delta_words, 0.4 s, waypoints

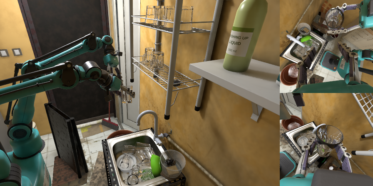R -61 418 747, 52 71 48, 84 -31 -45, 57. L -131 393 850, 26 77 -59, -46 -44 -77, 78. Camera 1792, 0 48 88, 100 -1 0

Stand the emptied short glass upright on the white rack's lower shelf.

R right 38 up 129 away 14 tipaway 15 cw 14 tipright 2 close 10 L left 6 up 4 away 10 tipaway 0
